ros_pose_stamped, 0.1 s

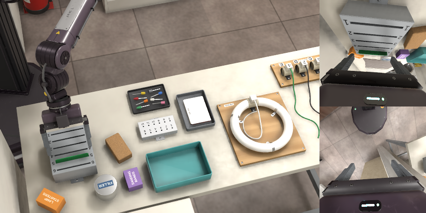R 375 18 263, 0 0 -100, 0 100 0, 110. L 549 495 101, 59 22 -77, -34 94 0, 110. Base. Camera 1221 800 1395, -54 -3 -84, -9 100 2
right_pose: {position: {x: 0.3754, y: 0.0180, z: 0.2626}, orientation: {x: 0.000, y: -1.000, z: 0.001, w: 0.001}}
right_gripper: {position: 0.1100}
left_pose: {position: {x: 0.5490, y: 0.4951, z: 0.1009}, orientation: {x: -0.163, y: 0.927, z: 0.061, w: 0.332}}
left_gripper: {position: 0.1097}
base: {forward: 0.0000, left: 0.0000, turn_left: 0.000}

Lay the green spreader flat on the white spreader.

right_pose: {position: {x: 0.3754, y: 0.0181, z: 0.2626}, orientation: {x: 0.000, y: -1.000, z: 0.001, w: 0.001}}
left_pose: {position: {x: 0.5564, y: 0.4981, z: 0.0891}, orientation: {x: -0.164, y: 0.927, z: 0.058, w: 0.334}}
left_gripper: {position: 0.1100}
